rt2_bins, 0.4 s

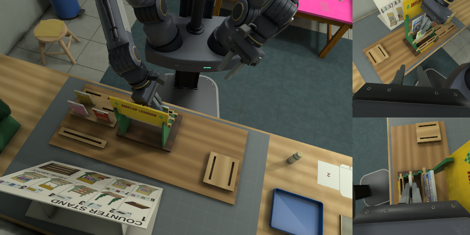R 486 -135 163, 12 42 -90, 96 -27 0, 5. L 410 71 274, 30 -47 -83, -84 -54 0, 31. Base. Camera 914 -93 874, -48 2 -88, -4 100 5

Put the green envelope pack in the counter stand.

0 128 128 128 128 128 128 209 128 128 128 128 128 128 183 128 128 128
